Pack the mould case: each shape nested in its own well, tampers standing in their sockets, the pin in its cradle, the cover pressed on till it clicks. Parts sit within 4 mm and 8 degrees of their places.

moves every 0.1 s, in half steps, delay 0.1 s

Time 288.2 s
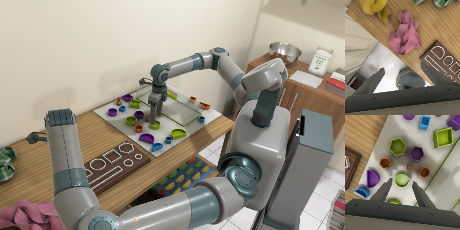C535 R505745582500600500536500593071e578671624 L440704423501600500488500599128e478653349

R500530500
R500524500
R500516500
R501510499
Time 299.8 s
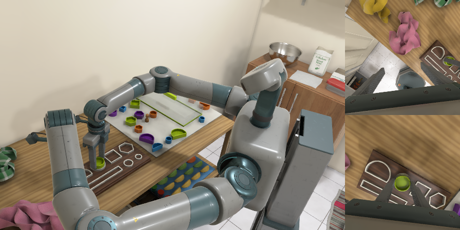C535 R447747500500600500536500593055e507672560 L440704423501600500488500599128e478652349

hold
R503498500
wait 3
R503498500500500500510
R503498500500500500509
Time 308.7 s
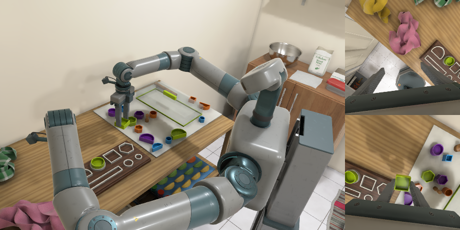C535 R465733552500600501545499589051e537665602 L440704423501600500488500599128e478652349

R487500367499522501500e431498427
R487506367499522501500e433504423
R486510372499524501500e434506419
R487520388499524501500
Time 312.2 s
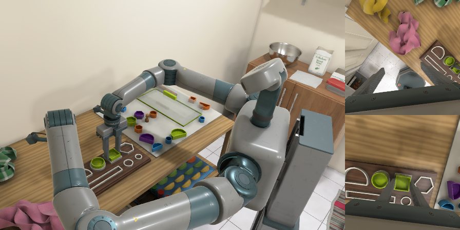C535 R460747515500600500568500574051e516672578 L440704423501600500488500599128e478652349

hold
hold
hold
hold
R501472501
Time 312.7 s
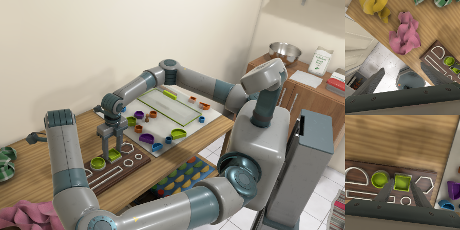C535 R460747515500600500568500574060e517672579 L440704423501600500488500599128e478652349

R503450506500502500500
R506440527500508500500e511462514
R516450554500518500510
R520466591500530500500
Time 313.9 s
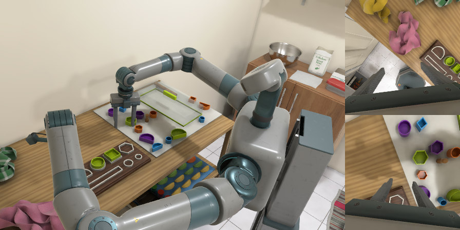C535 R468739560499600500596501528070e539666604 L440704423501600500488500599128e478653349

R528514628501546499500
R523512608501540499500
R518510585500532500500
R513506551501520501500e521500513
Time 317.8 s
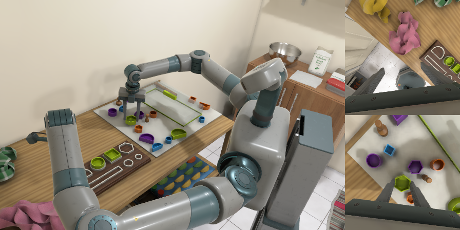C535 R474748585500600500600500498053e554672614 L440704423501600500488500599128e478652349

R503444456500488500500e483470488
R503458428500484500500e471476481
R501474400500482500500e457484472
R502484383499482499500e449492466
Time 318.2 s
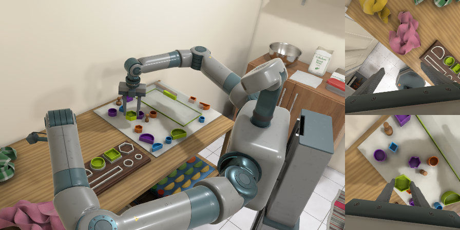C535 R474738579500600500600500504053e552667613 L440704423501600500488500599128e478652349

R503494376499482499500e443494460
R503500373499482499500e443496457
R503504373500480500500
R503506373499480501500
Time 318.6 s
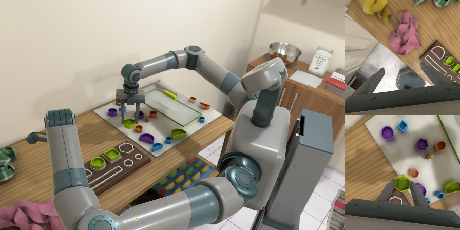C535 R474737558500600501599500514053e543665607 L440704423501600500488500599128e478652349

R503510378499480501500
R503514390497482500500
R504522414499484499500
R503524439500488500500
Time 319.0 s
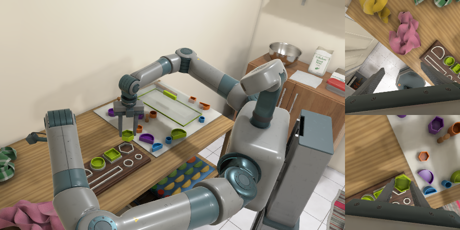C535 R474738538500600500597500526053e533666598 L440704423501600500488500599128e478653349

R504520466
R503508486499496501500
hold
hold
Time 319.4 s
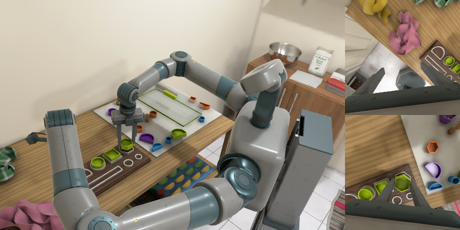C535 R474742529500600501595500531053e529668594 L440704423501600500488500599128e478653349

hold
hold
R503502503
R503504503500502500500
R503508503
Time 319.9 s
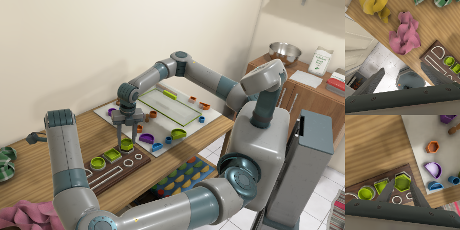C535 R474742529500600500595500531053e529668594 L440704423501600500488500599128e478653349

R501510501
R503512500
R503514500
R503514500
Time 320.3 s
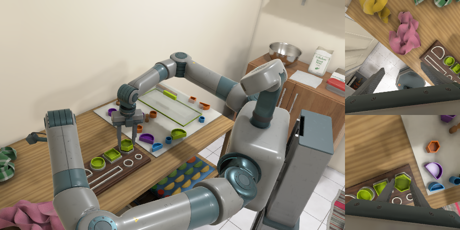C535 R474744530500600500595500531053e529669594 L440704423501600500488500599128e478653349

R501512501
R503510500e496500496
R503506500e496500496
hold
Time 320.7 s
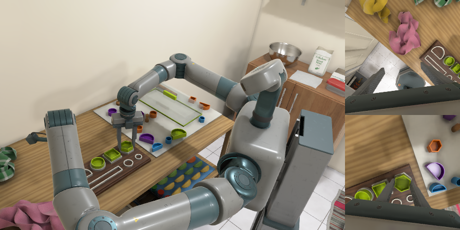C535 R474747530500600500595500531053e529670594 L440704423501600500488500599128e478652349

hold
R504500502
hold
hold
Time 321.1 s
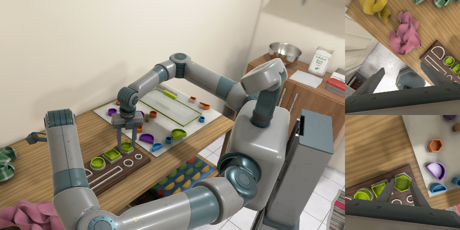C535 R474747530500600500595500531053e529670594 L440704423501600500488500599128e478652349

hold
R503498500500500500510
R503498500500500500509
R501498501
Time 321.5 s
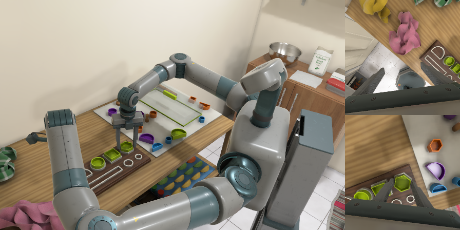C535 R474747530500600500595500531063e529670594 L440704423501600500488500599128e478652349

hold
hold
hold
R503478500
R506458503500498500500
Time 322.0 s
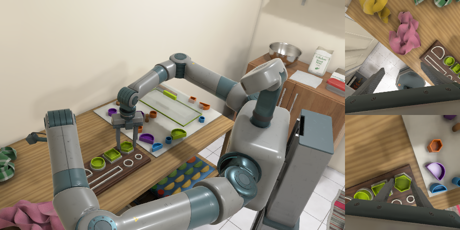C535 R474747530500600500595500530062e529670594 L440704423501600500488500599128e478652349

R517448509500490500500
R531454518500482500506
R545468527500470500500
R551478534500460500500
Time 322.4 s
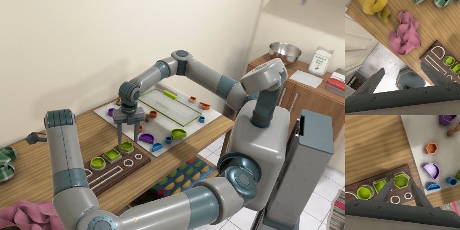C535 R476740531500600500594500535064e531666596 L440704423501600500488500599128e478652349

R556486535500454500500
R557492537500452500500
R558496536500452500500
R558500536500452500500e548500539
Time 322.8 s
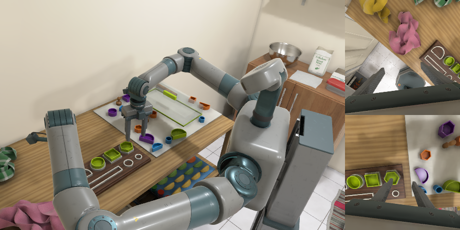C535 R484737536499600500582500557068e538665603 L440704423501600500488500599128e478652349

R558502536501452499500e546498534
R557502537501452499500
R557502537500452497500
R557502537499452499500
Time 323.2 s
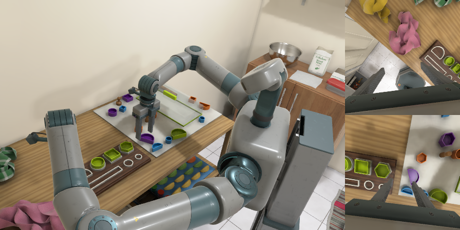C535 R494738542499600500562500578068e547665609 L440704423501600500488500599128e478652349

R558504536500452500500
R558506536500452500500
R558504536501452499500
R558504536501452499500
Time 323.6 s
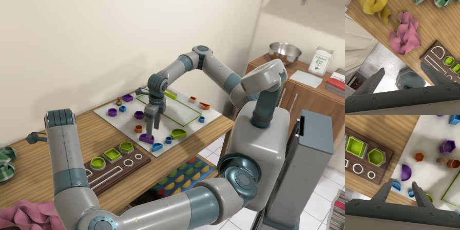C535 R504739549499600500538500593068e556667615 L440704423501600500488500599128e478653349

R557504534501452499500
R557506534500452500500
R558506536500452500500e562504524
R557506537500452500500e567502524
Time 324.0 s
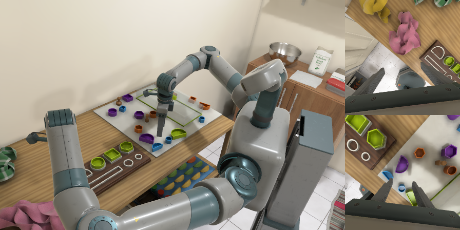C535 R513740554499600500510500600068e567668620 L440704423501600500488500599128e478653349

R557506537501452499500e566500523
R557506534501452499500
R557504534501452499500
R557504534500452500500
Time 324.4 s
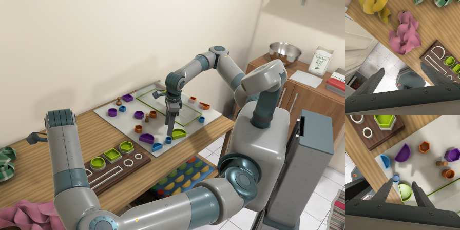C535 R523741561499600500481500598068e579669624 L440704423501600500488500599128e478653349

R554506534500458500500
R549506531500468500500
R535506519501480499500
hold
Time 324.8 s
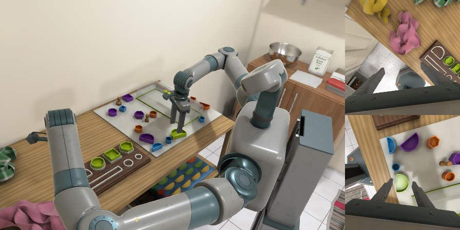C535 R532742566499600500457500590068e591670627 L440704423501600500488500599128e478653349

R507500502
hold
hold
hold
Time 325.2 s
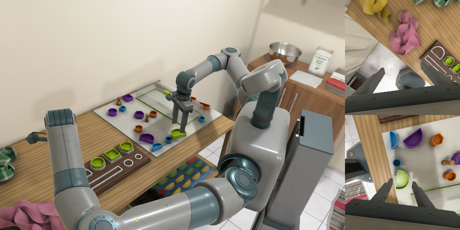C535 R534743568500600501453499588068e594671628 L440704423501600500488500599128e478653349

R501510501
R501522501
R501532501
R501534501
R503532500
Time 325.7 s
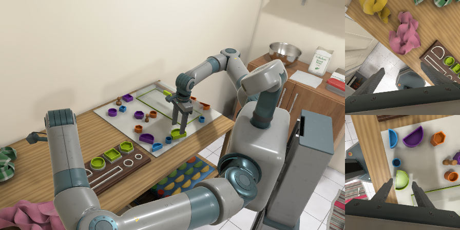C535 R534746568500600501453499588068e593672628 L440704423501600500488500599128e478653349

R503526500499498501500
R501516499
R501510499
R501504499500500500500
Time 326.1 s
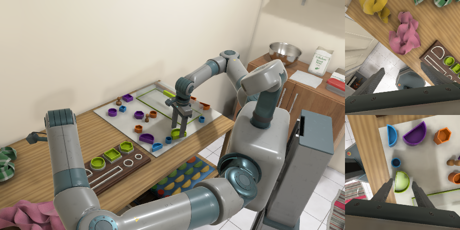C535 R534751568500600500452500588068e594674628 L440704423501600500488500599128e478653349

hold
hold
R500498500500500500460
R501498499500500500460
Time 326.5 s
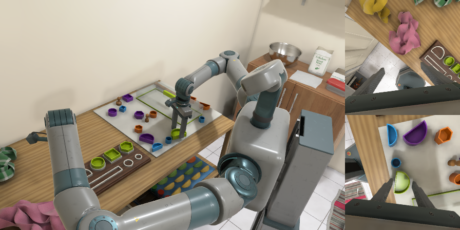C535 R534751568500600500452500588068e594675628 L440704423501600500488500599128e478653349

R501498499500500500460
R501498499500500500490
R503498500500500500490
R503498500500500500490
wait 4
R499472499
R494446494500498500500
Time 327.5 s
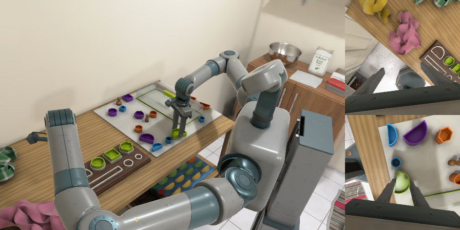C535 R534751568500600500452500588051e594675628 L440704423501600500488500599128e478653349

R479420481500496500500
R463414466500492500500
R439420447500492500500e404452478
R423434433500492500500e379454466
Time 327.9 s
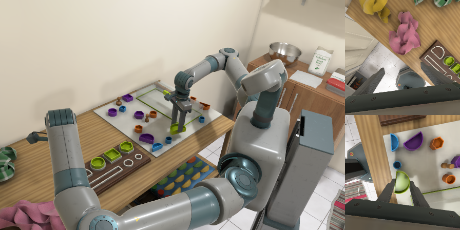C535 R531740566500600500451500587051e589670627 L440704424501600500488500599128e478653349

R409450421500492500500e364462455
R403462415500490500500e361472447
R400474415500490500500e366478440
R400482412500490503500e372480431
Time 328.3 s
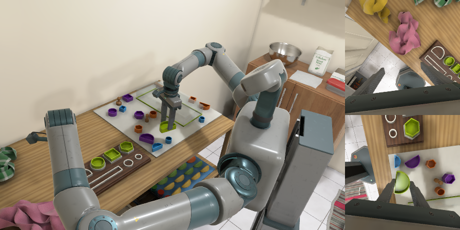C535 R516731553501600500446500584051e568663620 L440704423501600500488500599128e478653349

R399488414500492503500
R399492414500492503500
R399496414499492501500
R399500414499492501500
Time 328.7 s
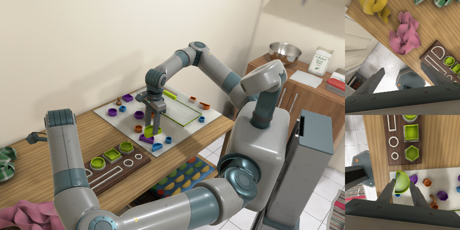C535 R498729539501600500442500581051e546660608 L440704423501600500488500599128e478653349

R399502414500490503500
R398504415500490503500
R398506415500490503500e416506406
R398506415500492503500e419502397
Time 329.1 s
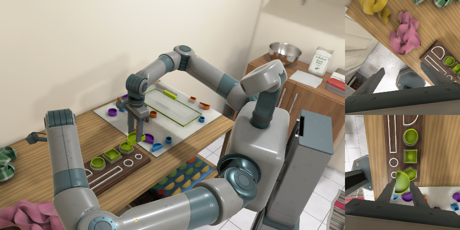C535 R481729524501600500437500578051e529661593 L440704423501600500488500599128e478653349

R399508417500492503500
R399510417500492503500
R399512417500492503500
R399514417498492504500
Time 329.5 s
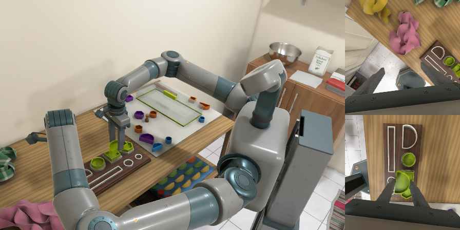C535 R463730509501600500434501575051e516661575 L440704423501600500488500599128e478653349

R399518417498492504500
R400522418500490503500e453524369
R404528422500490503500e457524362
R414534430501492504500
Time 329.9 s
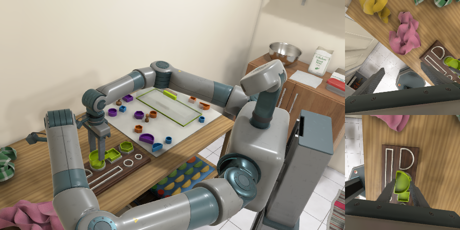C535 R445733495501600500430501571051e506665554 L440704423501600500488500599128e478653349

R434540447501494504500
R456542468501494504500
R478530485
R492516497
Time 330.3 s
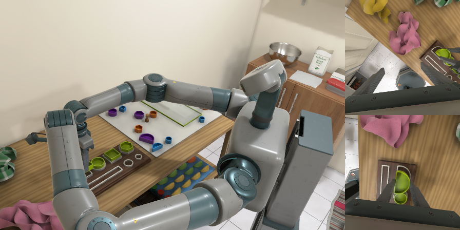C535 R433740484501600500427500568051e501670535 L440704423501600500488500599128e478653349

hold
hold
hold
hold
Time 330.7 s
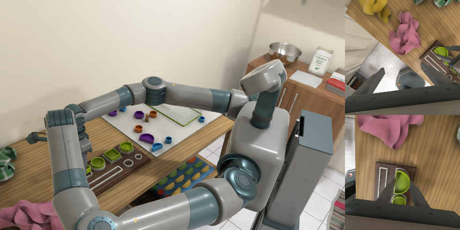C535 R431742483500600500426499567051e501671533 L440704423501600500488500599128e478653349

hold
hold
R503498503
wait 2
R503500500
R504502499
R504506499
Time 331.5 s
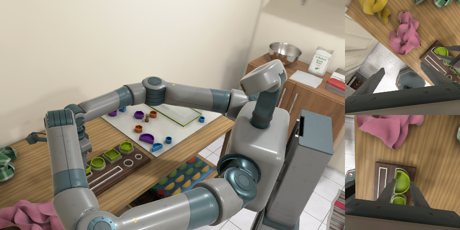C535 R431742483500600500426500567051e501671533 L440704423501600500488500599128e478653349

R504508499
R503510500
R503512500
R503512500
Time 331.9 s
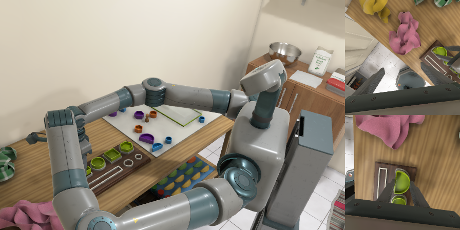C535 R431744483500600501426500567051e501672533 L440704423501600500488500599128e478653349

R504512502
R504510502
hold
R501502501
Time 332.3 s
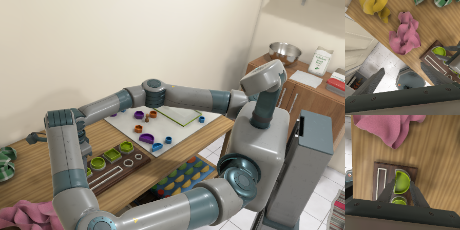C535 R431747483500600501426500567051e501674533 L440704423501600500488500599128e478653349

R501500501
hold
hold
hold
R504498502500500500510
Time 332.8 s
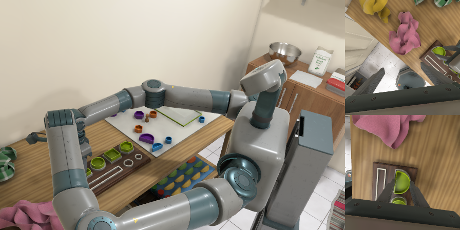C535 R431747483500600501426500567051e501674533 L440704423501600500488500599128e478653349

R504498502500500500509
hold
hold
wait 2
R504474502
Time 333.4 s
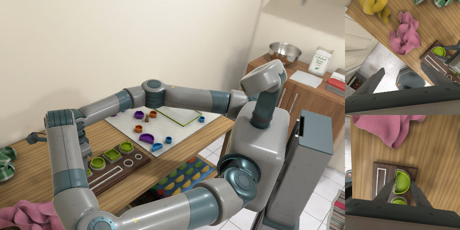C535 R431747483500600501426500567060e501674533 L440704423501600500488500599128e478653349

R504452507
R506442530499504501500
R510450557500510500504e510470548
R516464592500518500500e514474575
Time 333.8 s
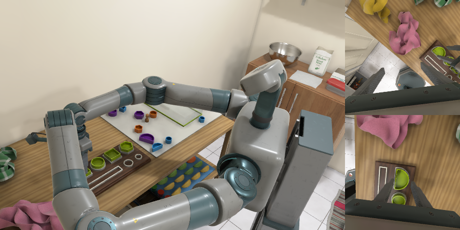C535 R431741486499600500427499568062e501671535 L440704423501600500488500599128e478653349

R520474617499522499500e521484595
R522484634499524499500e528490605
R522488639499526499500
R522494639500526500500
